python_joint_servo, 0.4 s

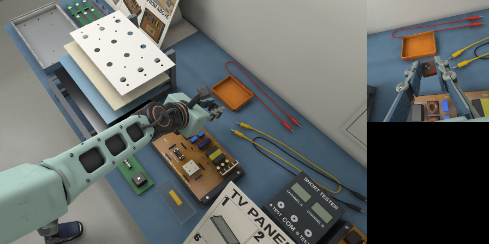R joints 40 71 57 95 -123 12 -119, 740 99 103, 66 40 -63, 51 -86 -2, 27. Torso joints 431. Base. Camera 545 -308 754, 13 50 -85, 97 -26 0
arm.servo_j([0.696, 1.234, 1.003, 1.658, -2.152, 0.212, -2.070])
arm.gripper.move(0.027)
torso.move(0.431)
base.move(0.000, 0.000, 0.000)

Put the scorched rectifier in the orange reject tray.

arm.servo_j([0.256, 1.156, 0.547, 1.340, -1.852, -0.102, -2.042])
arm.gripper.move(0.015)
